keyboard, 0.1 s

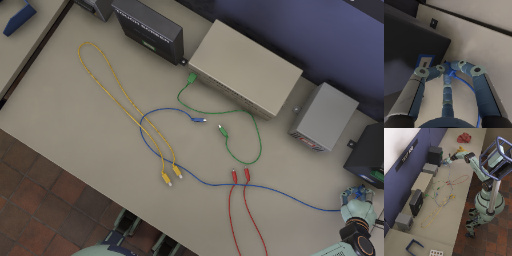R 525 1159 -70, 42 72 55, -43 69 -57, 9, tips 0 -6 145, 14 7 146, -14 7 146. Base. Camera 1184, 0 99 11, 100 0 0

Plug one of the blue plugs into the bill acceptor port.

> a1 r7 s1 x9
